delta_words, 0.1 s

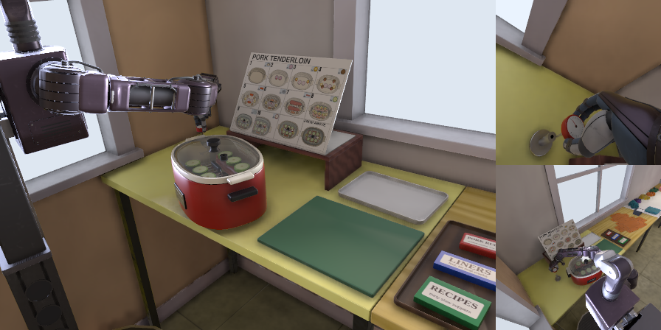R -205 467 1339, 0 100 0, -40 0 91, 33, tips 13 16 104, 20 62 105, 6 61 105, -8 35 47, -18 35 43. Base. Camera 628, -3 43 90, 100 8 0

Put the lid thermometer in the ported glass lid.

R right 15 up 37 near 22 cw 4 close 15t501515497i499493498m500493498r500500500l500499501 B500500500
